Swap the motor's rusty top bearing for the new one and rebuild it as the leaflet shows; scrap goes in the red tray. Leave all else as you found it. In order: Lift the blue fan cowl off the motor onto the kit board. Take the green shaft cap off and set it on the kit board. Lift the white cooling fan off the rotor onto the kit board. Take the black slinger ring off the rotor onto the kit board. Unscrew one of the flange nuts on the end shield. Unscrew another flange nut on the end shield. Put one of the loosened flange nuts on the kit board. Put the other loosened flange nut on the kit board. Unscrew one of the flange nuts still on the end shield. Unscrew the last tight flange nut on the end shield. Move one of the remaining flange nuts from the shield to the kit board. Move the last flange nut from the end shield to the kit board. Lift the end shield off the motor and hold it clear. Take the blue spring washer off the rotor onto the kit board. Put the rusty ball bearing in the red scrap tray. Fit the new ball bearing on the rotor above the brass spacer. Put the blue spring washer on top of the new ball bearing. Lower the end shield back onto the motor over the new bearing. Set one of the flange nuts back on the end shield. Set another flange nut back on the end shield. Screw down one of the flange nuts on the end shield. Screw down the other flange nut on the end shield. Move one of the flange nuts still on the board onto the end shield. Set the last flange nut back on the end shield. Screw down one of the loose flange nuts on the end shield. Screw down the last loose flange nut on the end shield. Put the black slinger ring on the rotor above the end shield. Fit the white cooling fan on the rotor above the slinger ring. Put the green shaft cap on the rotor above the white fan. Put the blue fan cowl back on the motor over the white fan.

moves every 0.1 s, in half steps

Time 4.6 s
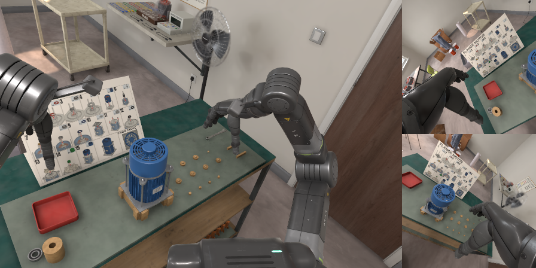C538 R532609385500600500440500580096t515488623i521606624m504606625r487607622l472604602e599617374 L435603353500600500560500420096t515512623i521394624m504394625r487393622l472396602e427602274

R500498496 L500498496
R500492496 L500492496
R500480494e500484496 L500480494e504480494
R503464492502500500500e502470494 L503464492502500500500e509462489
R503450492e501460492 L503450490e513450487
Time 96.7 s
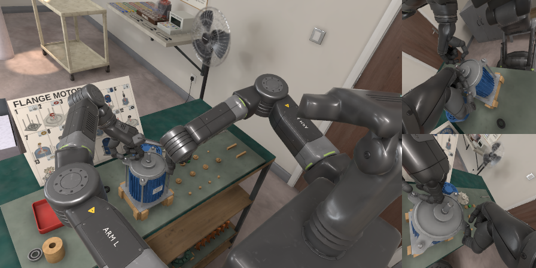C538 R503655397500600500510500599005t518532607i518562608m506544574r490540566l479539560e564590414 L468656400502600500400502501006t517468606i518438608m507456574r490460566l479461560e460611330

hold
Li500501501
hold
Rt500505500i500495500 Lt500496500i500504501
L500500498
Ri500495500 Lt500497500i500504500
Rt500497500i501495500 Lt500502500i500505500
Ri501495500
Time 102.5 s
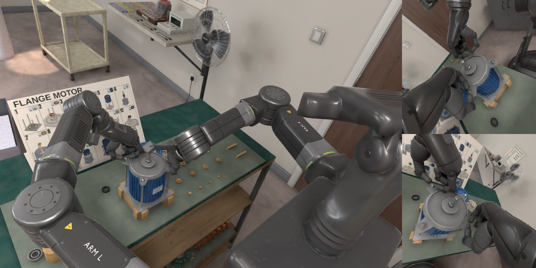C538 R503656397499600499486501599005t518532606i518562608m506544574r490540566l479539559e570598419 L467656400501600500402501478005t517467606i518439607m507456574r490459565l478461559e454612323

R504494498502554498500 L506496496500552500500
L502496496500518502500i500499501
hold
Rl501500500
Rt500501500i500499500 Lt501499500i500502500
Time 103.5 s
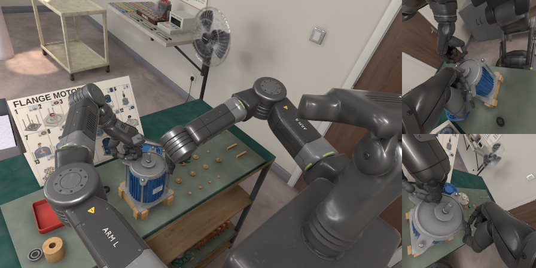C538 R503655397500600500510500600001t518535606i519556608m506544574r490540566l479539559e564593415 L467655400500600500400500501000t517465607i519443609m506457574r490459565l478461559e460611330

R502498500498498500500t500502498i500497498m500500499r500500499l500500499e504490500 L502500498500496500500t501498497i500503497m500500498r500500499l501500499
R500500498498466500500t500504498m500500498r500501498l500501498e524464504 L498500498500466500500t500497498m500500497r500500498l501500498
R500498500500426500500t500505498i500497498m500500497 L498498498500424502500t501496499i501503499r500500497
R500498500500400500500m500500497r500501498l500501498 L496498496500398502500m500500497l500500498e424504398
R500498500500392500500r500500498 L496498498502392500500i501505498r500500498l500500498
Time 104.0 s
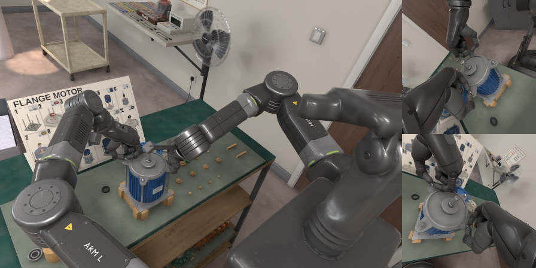C538 R503655397501600499468501595000t517535606i519556607m507544571r490541564l479540557e573588418 L467655400499600499409499459000t517465606i519444608m506456571r490459563l479461557e450612318

R500498500500394502500l500500498 L498498498502394500500t501496498m500500497r500499498e451472414
R500498500500404502500i501495498m500500499r500500498 L498498496502404500500t501495498i501506497r500499498l500499498
R500500498500412502500 L498498496502412498500t500494498i501507497m500500498r500499498
R500500498500416502500t500505498i501493497m500500498r500501498l500500499 L500500496502416498500t501493497i501508496m500500498r500499498l500499498e488456469
R500500498500418500500 L500500496502418500500
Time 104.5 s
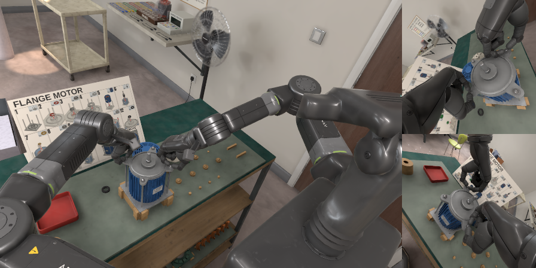C538 R502655397500600500408500539000t517535606i519556608m507544569r490541561l478540555e594591425 L466655400499600499470499405000t518465606i519444608m506456568r490458560l478459554e442603302

R500500498498422500500t501507497i501492496m500500497r500501498l500501498 L500500496502422500500t501492496i501509495m500499498r500500498e506448500
R500500496498422500500 L500500496500422500500t501491496i502509495r500500498l500500499
R500500496498424502500t502508496i502491495m500501498r500501498 L502500496500422500500e516462523
R500500496500424502500e501550508 L502500496500424500500t501490496i502510494m500500498r500499498l500499498
R500500496500424502500e487578509 L502500496500424502500e512486523
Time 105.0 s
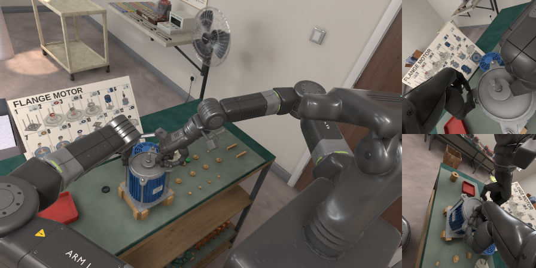C538 R502655397500600501404500471000t517535606i519556608m507545566r490542558l478541553e599597426 L466655399500600500537500407000t518465606i519444608m506455565r490458558l478459553e444592304

R500500496498414500500t502510495i502489494m500500498r499500498l501500498e468600503 L502500496500416502500e530490555
R500500494498402500500e444604496 L502500496500402502500t501490495i502511493m500499499
R502502494498390500500 L502500496498390500500e555490587
R502502494500382500500 L504500496500382500500
R502502494500398500500 L504500498500398502500e558506577
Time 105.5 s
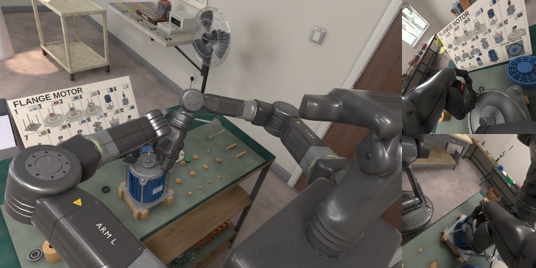C538 R501655396500600500461500408000t516535606i519555608m507545564r490542557l479541552e583615424 L466655399500600501595500469000t516465606i525447607m506455563r490457557l478458551e455590321

R502502496500444500500 L504500498498444502500
Rt503511495m500501499r500501499l500501499 Lt504488494i496508495m500500499r500499499
hold
hold
R500498498500500500500
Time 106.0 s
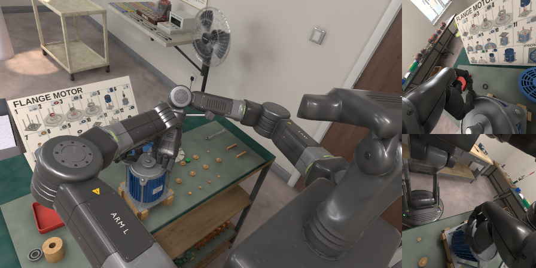C538 R501655396499600499485499401000t517535606i520555608m507545563r490543556l478542551e577615422 L466655398499600500600501493000t516465606i525447607m506455562r490457556l478458551e459591327

hold
Lt505488494i496509494
hold
R502500498500502500500t502508497i501493496 L502502498t504492496i497507496
R502500498502510498500t500502499i500498499 L502502496498508500500t500498499i503503498
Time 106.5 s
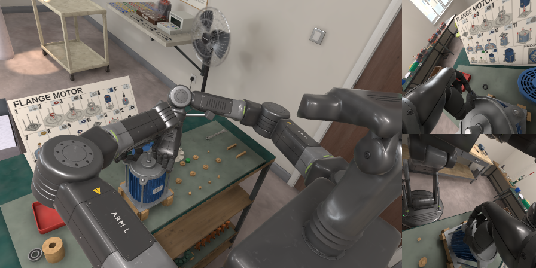C538 R501655396499600499485499401000t517535606i520555608m507545563r490543556l478542551e577616422 L466655399499600500600501493001t517465607i520445608m506455562r490457556l478458551e459591327

R502502500502528498500t500499500i500501500 L500504498498528498500t499500500i505501500
R502502500502568498500t500498500i500502500 L500504500498568498500t499502500i504500500
R504502502500600498500t501497500i500503500e587492521 L498502500498602498500t499503500i502498500e446496428
R502500502500610500500t501496501i500503500 L498500498500610500500t499504501i502497500
R502498502500606502500t500497500i499503500 L498498498500606500500t500504501i500493500m500501504r500502503l501502502
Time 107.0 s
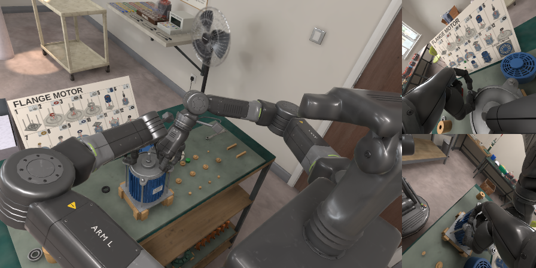C538 R502656397501600500431501428005t517532606i520558608m507545563r490543556l478542551e592614426 L466656399499600499578500438004t516468606i526444608m506455562r490457556l478458551e450590314

R502498500500600502500t500499500i500503500 L500498500500600500500t501502500i497494500m500502507r500501503l501502503e463514437
R502496500500592502500t500501500i500501500 L500496502500594498500t501499500i494496500m500502507r500502507l501503504e474504448
R502496498500586502500i499502500m500499505r500499502l500499501 L502496502502588498500i494498500m500501507r500500504l500501505
R502496498500582500500m500499506r500498506l501498505e496492500 L500496500502584498500t501498500m500500505r500500504
R502498498500578500500m500500506r500499505l500498504 L500496500502580500500i498500500r500500502l500499503
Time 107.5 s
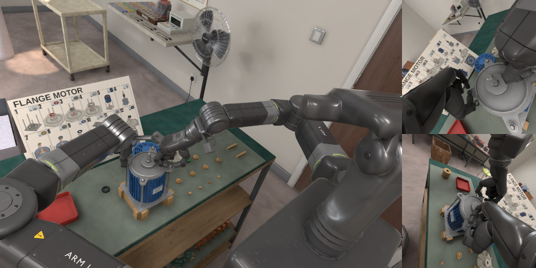C538 R502655397501600500400501500006t517532607i518561608m507544567r490542558l478541552e599608427 L466656399499600499509499400006t517469607i519438608m506457572r490458563l478461557e443594302

R502498498500578500500m500500506r500499503l501498506 L500494502502578500500i499500500r500500502l501500502
R502498500500582500500m500499505r500498503 L502498502500580498500m500500501e497564512
R502498498500584500500r500498503l501500504 L502498500500584498500r500501501l500500501
R502498498500588500500r500499503l500500502 L504500498500588500500r500501501
R504498496500596498500e411494481 L504498500500596500500
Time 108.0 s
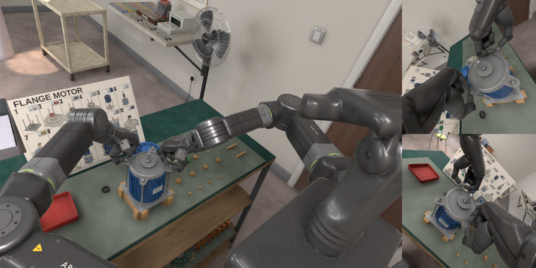C538 R502655397500600499425500567006t517532607i518562608m507543573r490539564l479539559e588608425 L466656400499600499440499420006t517468607i518438608m506457574r490459565l479461559e443607306

R504498496500604498500m499500501r500501502e400482472 L506498500500606500500r500501501
R504500494500610496500e397448464 L506498498500610500500
R504498494502610496500e401418452 L506496498500610500500
R504496496502584498500e429422456 L506496496500584500500
R504494498502542498500 L506496496500542502500
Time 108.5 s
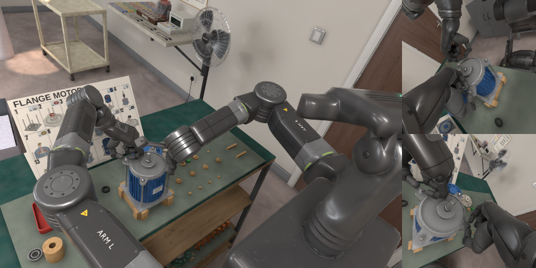C538 R503656397499600500505500600006t517532607i518562608m506543574r490540566l478539559e565595416 L467655400501600500400501496006t517468607i518438608m506457574r490460566l478461560e458610329

R504498498500512498500
hold
hold
Rt500503500i500497500 Lt500497500i500503500
Rt500505500i500495500 Lt500495500i500505500
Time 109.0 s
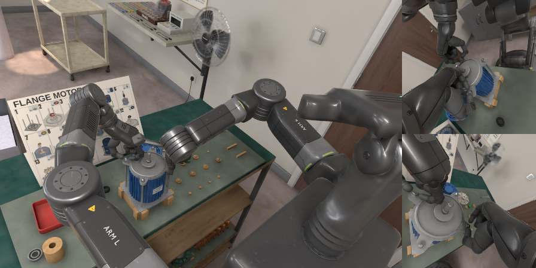C538 R503655397500600500510500600005t517532607i518561608m506543574r490540566l478539559e564594415 L467655400500600500400500501005t517468607i518438608m506457574r490460566l478461560e460609330

Ri500495500
Rt500498500i500495500 Lt500501500i500505500
Ri501495500 Lt500503499i500505500
Rt501500499i501498499 Lt500502499i500501500
R502498498t501506497i501494496m500500498r500500498l501501498 Lt501496498i501503498m500500499r500500499l501500499
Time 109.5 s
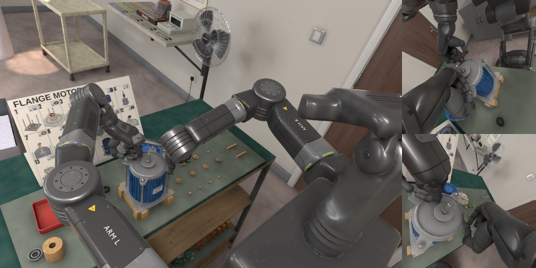C538 R503655397500600500510500600002t517533607i519556609m506543574r490540566l478539559e564594415 L468655400499600500400499501002t517467606i519444608m506457574r490460566l478461560e460609330

Rt501510495i501491494m501500497r500500497 Lt501491496i501506495m500500497r500500497l501500497
Rt501510495i502490494l501501497 Lt502489495i502509494
Rt501511495i502489493m500500497r500500497 Lt501494497i501506496m500500497r500500497
R500498498500490500500m500500497r500500497l500500498e506486500 L500498498500492500500t501498499i501504498m500500497r500500497l501500498
R500498498500452500500m500500497l500500498e531468508 L498498498500452500500t500498499m500500497l501500498
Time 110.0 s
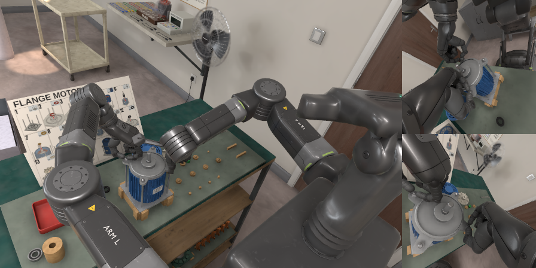C538 R503655397500600500507500600000t516535606i519556608m506543570r490540562l479540556e564593415 L467655400499600500400499499000t518465605i519444608m506457570r491460562l479461556e459609330

R500498500498412500500m500500497r500500497l500500498 L496498498500412500500m500500497r500500497l500500498
R498498500498392500500 L496498496502392500500t500497499m500500497r500500497l500500498
R498498500500390502500m500500497r500501497l500501498 L496498498502390500500t501496498i501505497m500500497l500500498e440480399
R498498498500398502500 L498498496502396500500t501494497i501506496m500500497r499499498l500499498
R498498498500408502500m500500497r500501498l500501498 L498498496502406498500t501493497i501507496l500499498e473454440
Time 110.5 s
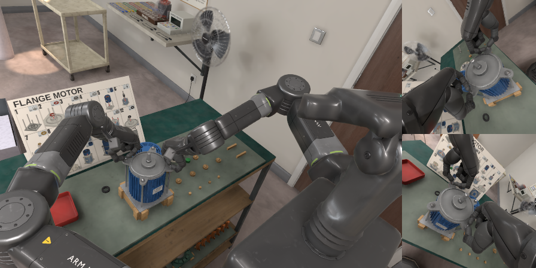C538 R503655398501600500430501571000t518536606i519556608m507543565r490541558l478541553e585591423 L466655400498600499435498424000t517465606i519444607m506457565r491460558l479460553e444606307

R498498498500414500500 L500498496502414498500t501492496i501508495m500499498r499499499
R498498496500418500500e555512510 L500498496502418500500t502491496i502509495r500499499l500499499
R498498496500420502500m500501499r500501499l500501499 L500498496502420500500m500499499r500499499
R498498496500422502500 L502500496502422500500t501489495i502511494m500499499l500499499e506468502
R500498496500422502500 L502500496500424500500t501489495r500499499
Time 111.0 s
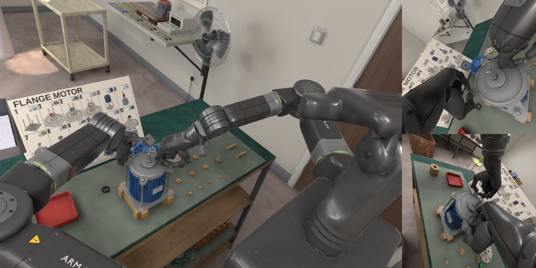C538 R502655397501600500400501506000t517536606i519556608m507544563r490542556l478542551e598595426 L466655400500600500503500400000t517465606i520444608m506455563r490459557l478459551e443594301

R498498496500422500500 L504500496500422500500
R498498496500422500500e490546505 L502500496500422502500
R498498494500418500500e477582506 L502500496500418502500r500498499
R500498494500408502500e458602501 L504500496500406502500
R500500494500396500500 L504500496500396502500
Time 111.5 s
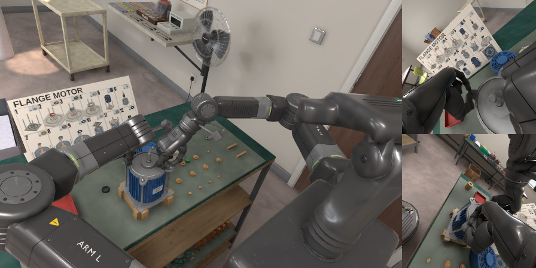C538 R501655397500600500421500438000t517535606i519556608m507544563r490542556l478542551e595610427 L466655399500600500569500427001t515465606i520444608m506455563r490457556l478459551e448591311

R502500494500386500500 L504500498500386502500
R502500494500384500500 L504500496500386500500t505488494
R502500494500420500500 L504500498498422500500
R502500496500464500500 L504500500498464502500
L502500500
